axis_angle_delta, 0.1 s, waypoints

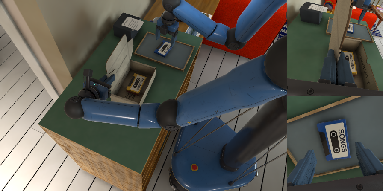R 457 -226 72, 3 0 -100, -98 20 -3, 76. L 582 136 156, -9 -92 -37, -100 9 3, 7. Base. Camera 261 594 903, 19 -49 -85, -93 -36 0

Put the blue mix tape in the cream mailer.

right position: 0.2 -0.1 -2.8; rotation: 0.24 -0.88 0.41 0.6
left position: 0.0 0.0 0.0; rotation: -0.90 -0.07 0.44 0.2; gripper: 0.0
base: 0.0 0.0 0.0
